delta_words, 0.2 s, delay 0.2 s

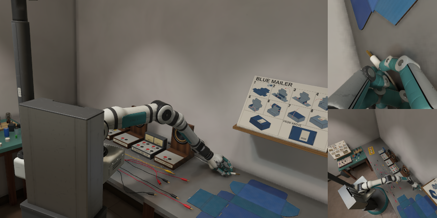R 464 778 1307, 81 57 -12, -37 67 65, 18, tips 0 21 114, 7 -5 143, -15 -16 87, -6 5 142, -16 -5 147. Base. Camera 787, 3 30 95, 100 -9 0

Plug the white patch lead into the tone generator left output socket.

R down 1 open 1t500508486i490507492m506501513r509492492l500500500
